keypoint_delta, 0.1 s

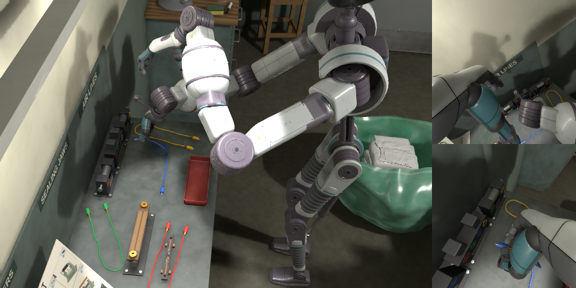R -237 1369 1460, -37 82 -44, -1 47 88, 0, tips 25 45 132, 27 72 135, 8 56 78. L -129 981 1417, 0 100 0, 99 0 -14, 119, tips 22 14 152, 30 -130 154, 6 -130 154. Base. Camera 1464, 4 68 73, 100 -5 0

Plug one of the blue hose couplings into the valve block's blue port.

R483519501487497506490498506t504526484i506475484m500500500 L500499500500501500500501500
